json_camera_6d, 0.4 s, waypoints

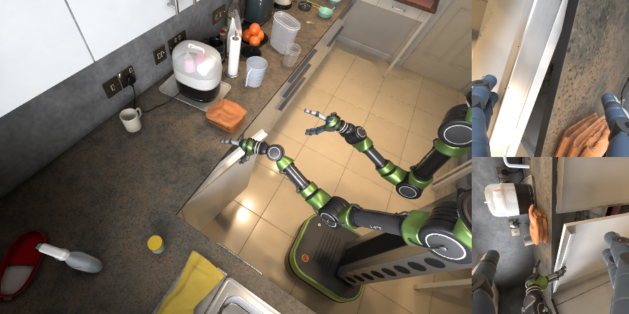R 365 -177 1199, -90 -13 42, 27 61 75, 126, tips 0 -75 145, 12 74 147, -12 74 147. L -15 -28 1180, -65 17 74, -64 -64 -42, 126, tips 0 75 145, 12 -74 147, -12 -75 146. Base. Camera 1903, 9 -54 -84
{"right": {"position": [0.365, -0.177, 1.199], "rotation": [0.356, -0.783, 0.510, 0.266, 0.608, 0.748], "gripper": 0.126, "thumb": [0.000, -0.075, 0.145], "index": [0.012, 0.074, 0.147], "middle": [-0.012, 0.074, 0.147]}, "left": {"position": [-0.015, -0.028, 1.180], "rotation": [-0.403, 0.751, -0.523, -0.643, -0.639, -0.422], "gripper": 0.126, "thumb": [0.000, 0.075, 0.145], "index": [0.012, -0.074, 0.147], "middle": [-0.012, -0.075, 0.146]}, "base": [0.000, 0.000, 0.000]}

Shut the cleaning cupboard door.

{"right": {"position": [0.365, -0.177, 1.199], "rotation": [0.355, -0.784, 0.510, 0.266, 0.607, 0.749], "gripper": 0.126, "thumb": [0.000, -0.076, 0.145], "index": [0.012, 0.074, 0.147], "middle": [-0.012, 0.073, 0.147]}, "left": {"position": [-0.024, -0.036, 1.183], "rotation": [-0.411, 0.744, -0.526, -0.635, -0.648, -0.421], "gripper": 0.126, "thumb": [0.000, 0.075, 0.145], "index": [0.012, -0.074, 0.146], "middle": [-0.012, -0.073, 0.147]}, "base": [0.000, 0.000, 0.000]}
